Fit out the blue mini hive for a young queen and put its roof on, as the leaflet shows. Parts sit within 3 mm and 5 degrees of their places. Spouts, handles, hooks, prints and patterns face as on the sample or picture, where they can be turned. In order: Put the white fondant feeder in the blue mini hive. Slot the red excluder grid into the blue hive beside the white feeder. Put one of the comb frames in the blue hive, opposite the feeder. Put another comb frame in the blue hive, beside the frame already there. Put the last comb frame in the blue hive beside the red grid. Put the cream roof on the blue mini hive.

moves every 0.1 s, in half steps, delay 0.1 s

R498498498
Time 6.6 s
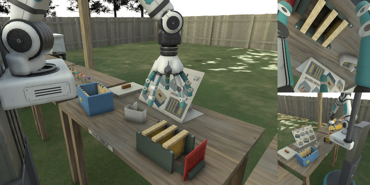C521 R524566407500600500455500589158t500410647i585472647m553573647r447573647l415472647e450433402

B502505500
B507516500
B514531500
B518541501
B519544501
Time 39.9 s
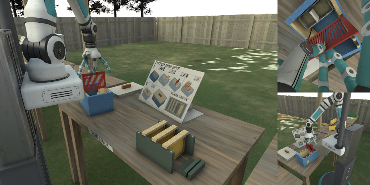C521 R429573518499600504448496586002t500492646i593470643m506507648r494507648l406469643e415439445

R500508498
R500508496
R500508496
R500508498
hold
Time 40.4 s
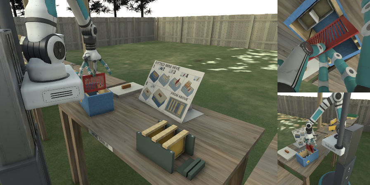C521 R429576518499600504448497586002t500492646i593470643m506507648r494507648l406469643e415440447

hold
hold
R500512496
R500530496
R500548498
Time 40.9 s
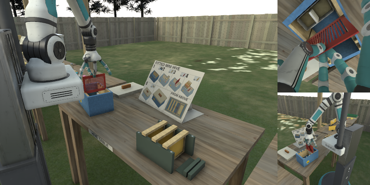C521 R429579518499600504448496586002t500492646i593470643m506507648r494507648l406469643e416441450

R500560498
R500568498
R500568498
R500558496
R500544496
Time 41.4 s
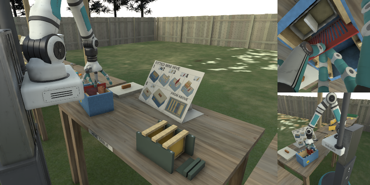C521 R429596518499600503448497586002t500492646i593470643m506507648r494507648l406469643e419447464

R500530498
R500518498t500504498m496495497r504496497
R500508498t500501499m499498499r501498499
Rt500499500m500501500r500501500
R498498498m500501500
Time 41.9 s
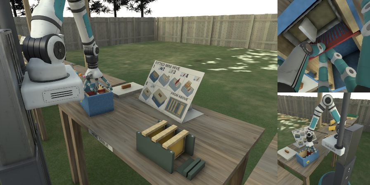C521 R429602518499600504448497586003t500491647i593470643m507507648r493507648l406469643e420450469

Rt500499500m500501500r499501500
Rt500499500m500501500
Rt500497499m502502499r498502499
Rt500497499m502503499r498503499
Rt500498500i506498496r499503499l494498496
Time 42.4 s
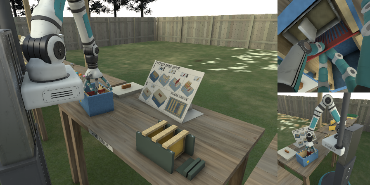C521 R429602518499600504448496586009t500488646i593470643m508509648r491509648l406469643e420450469

Ri512496492m500502500r500502500l488496492
Ri513496491m499500500r501500500l486496490
Ri511496492m499500499r501499499l488496491
Ri508497494m499499499r501499499l492497494
Ri506498495l495498496
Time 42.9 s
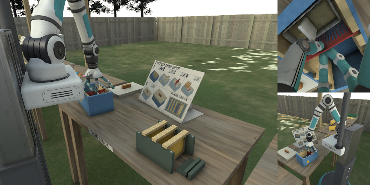C521 R429602518499600504448496586010t500487647i608465633m508510647r492510647l390464632e420450469

Ri504499496
R500496498l499500499
R500482498
R502464496t500498500m501502500r499502500
R509446487t500495500m503504500r497505500
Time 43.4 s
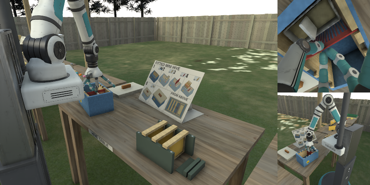C521 R429599518499600504448496586010t500487647i612464629m508510647r492510647l388463630e419448465

R522436476t500492500m505507500r495507500
R542448458500498500500t500490500m506509500r494509500
R561466443t500491500m506508500r495508500
R572486432498496500500
R577496427498494500500
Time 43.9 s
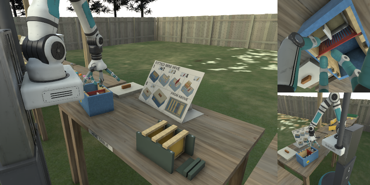C521 R442588506499600504447496585035t500475646i612464629m515520646r486520646l388463629e421441450

R579500425498494500500
R577502423498496498500
R577502421498496498500
R577502421498494498500
R575502420498494498500
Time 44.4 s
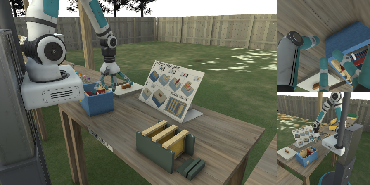C521 R463588486498600503443497582037t500474646i612464629m516521647r485521646l388463629e427440442

R574502418498494498500
R572502416498494498500
R572502416498494498500
R572502416498496498500
R570502414498496498500
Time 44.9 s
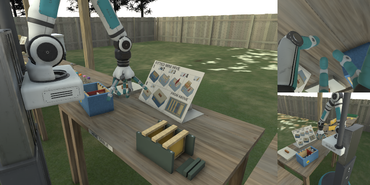C521 R483588464499600503438497579037t500474646i612464629m516521647r485521646l388463629e434441436

R568502412496494498500
R564502409496494498500
R564502409498494498500
R562502409498494500500
R560502409
